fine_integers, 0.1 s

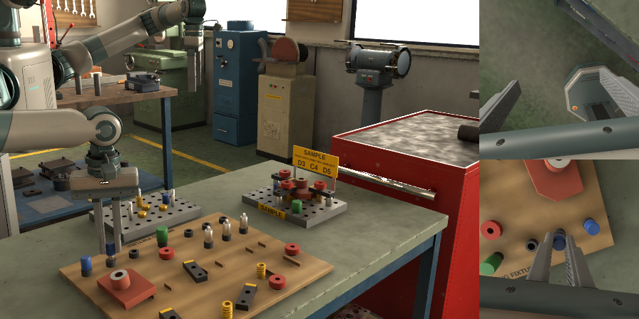R 477 -512 55, 0 0 -100, -96 -27 0, 19. L 556 259 273, 0 0 -100, 0 -100 0, 128. Base. Camera 784 -1407 540, -4 95 -31, 100 5 1
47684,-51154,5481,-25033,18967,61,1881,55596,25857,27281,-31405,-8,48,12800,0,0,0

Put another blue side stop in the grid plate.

47978,-50245,10196,-25070,18908,67,987,55576,25873,27293,-31416,-8,25,12800,-1,6,3
